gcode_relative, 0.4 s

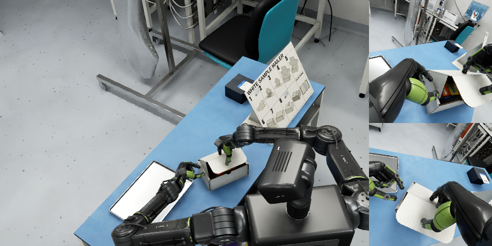R 484 171 163, -17 17 -97, 94 32 -10, 32, tips 15 14 124, 14 80 125, 6 44 74, -10 40 66, -21 39 59. L 466 276 116, 29 -80 -53, -94 -33 0, 14, tips 16 -26 125, 15 -67 125, 6 -43 74, -10 -40 66, -21 -39 60. Base. Camera -628 259 1593, 68 3 -73, -7 -99 -11

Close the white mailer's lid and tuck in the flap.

T1 G91 G1 X0.0 Y0.0 Z0.0 A0.0 B0.0 C0.0 S31.8
T1 M100 (index) 1.0 -0.9 0.1
T2 G91 G1 X0.7 Y-4.5 Z-2.9 A0.0 B0.0 C0.0 S15.8
T2 M100 (thumb) 0.3 1.7 0.3
T2 M100 (index) 0.0 -2.7 0.1
